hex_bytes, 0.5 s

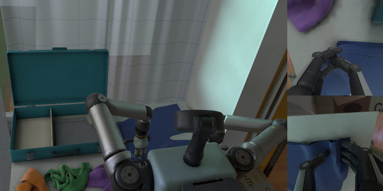R 538 1301 1168, 1 100 -3, 29 -3 -96, 28, tips 0 -23 144, 23 23 146, 0 23 146, -23 23 146. L 130 1248 1145, 1 100 0, -29 0 96, 0, tips 0 -2 140, 23 8 140, 0 -16 149, -23 8 141. Base. Camera 1320, 8 59 80, 99 -13 0

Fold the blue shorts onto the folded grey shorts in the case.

80A7FB7F9800800800FFF8009717838007377C88007377C880073F7CB800800800800800800FFF800800800800800800800800800800800800800800800
